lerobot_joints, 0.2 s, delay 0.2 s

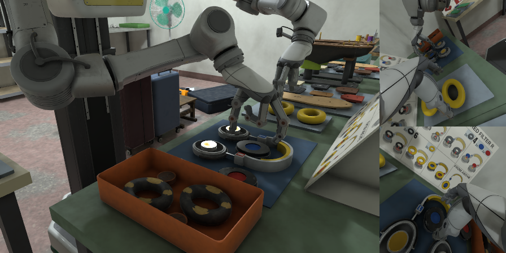R joints 35 22 -54 103 8 -85 65, 621 -46 59, 0 1 -100, 100 1 0, 86, tips 10 0 134, 26 102 135, 7 102 136, -11 44 71. L joints 39 59 -49 104 95 -59 -48, 572 242 73, 0 -1 -100, -6 100 -1, 104, tips 9 9 133, 26 -111 135, 7 -111 135, -11 -44 71. Torso joints 727. Base. Camera 860 -575 310, -57 72 -39, 78 62 0
{"right_j1.pos": 35.2, "right_j2.pos": 22.2, "right_j3.pos": -54.5, "right_j4.pos": 103.2, "right_j5.pos": 8.4, "right_j6.pos": -85.3, "right_j7.pos": 65.0, "right_grip.pos": 83, "right_thumb_x.pos": 10.3, "right_thumb_y.pos": -0.1, "right_thumb_z.pos": 134.2, "right_index_x.pos": 25.9, "right_index_y.pos": 101.8, "right_index_z.pos": 135.4, "right_middle_x.pos": 7.2, "right_middle_y.pos": 101.7, "right_middle_z.pos": 135.5, "right_ring_x.pos": -10.8, "right_ring_y.pos": 43.6, "right_ring_z.pos": 71.3, "left_j1.pos": 39.3, "left_j2.pos": 59.2, "left_j3.pos": -49.1, "left_j4.pos": 104.4, "left_j5.pos": 94.8, "left_j6.pos": -59.4, "left_j7.pos": -48.2, "left_grip.pos": 100, "left_thumb_x.pos": 8.9, "left_thumb_y.pos": 9.0, "left_thumb_z.pos": 133.2, "left_index_x.pos": 25.7, "left_index_y.pos": -111.2, "left_index_z.pos": 135.3, "left_middle_x.pos": 6.6, "left_middle_y.pos": -111.0, "left_middle_z.pos": 135.3, "left_ring_x.pos": -10.7, "left_ring_y.pos": -43.8, "left_ring_z.pos": 71.2, "t1.pos": 726.9, "forward.pos": 0.0, "left.pos": 0.0, "turn_left.pos": 0.0}

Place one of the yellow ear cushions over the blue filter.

{"right_j1.pos": 33.7, "right_j2.pos": 21.4, "right_j3.pos": -55.8, "right_j4.pos": 100.1, "right_j5.pos": 6.0, "right_j6.pos": -82.6, "right_j7.pos": 65.8, "right_grip.pos": 82, "right_thumb_x.pos": 9.9, "right_thumb_y.pos": 0.1, "right_thumb_z.pos": 134.2, "right_index_x.pos": 25.9, "right_index_y.pos": 102.0, "right_index_z.pos": 135.3, "right_middle_x.pos": 7.1, "right_middle_y.pos": 101.9, "right_middle_z.pos": 135.5, "right_ring_x.pos": -10.8, "right_ring_y.pos": 43.6, "right_ring_z.pos": 71.4, "left_j1.pos": 38.0, "left_j2.pos": 57.8, "left_j3.pos": -50.4, "left_j4.pos": 102.7, "left_j5.pos": 92.5, "left_j6.pos": -58.1, "left_j7.pos": -48.8, "left_grip.pos": 100, "left_thumb_x.pos": 8.6, "left_thumb_y.pos": 9.3, "left_thumb_z.pos": 133.8, "left_index_x.pos": 25.7, "left_index_y.pos": -110.7, "left_index_z.pos": 135.3, "left_middle_x.pos": 6.7, "left_middle_y.pos": -111.6, "left_middle_z.pos": 135.2, "left_ring_x.pos": -10.7, "left_ring_y.pos": -43.9, "left_ring_z.pos": 70.5, "t1.pos": 726.9, "forward.pos": 0.0, "left.pos": 0.0, "turn_left.pos": 0.0}
